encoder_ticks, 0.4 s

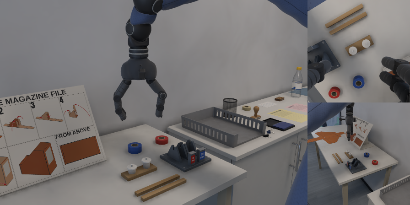R joints 124 8 -107 104 -69 29 130, 659 138 218, 1 1 -100, 55 84 1, 94, tips 0 -64 177, 15 52 178, -15 52 178. Torso joints 548. Camera -73 678 513, 74 -61 -28, -64 -77 -1
3458,2137,826,3231,1260,2372,3525,94,0,-64,177,15,52,178,-15,52,178,548

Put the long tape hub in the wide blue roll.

3385,2155,811,3277,1278,2275,3752,61,0,-48,177,15,33,178,-15,33,178,548
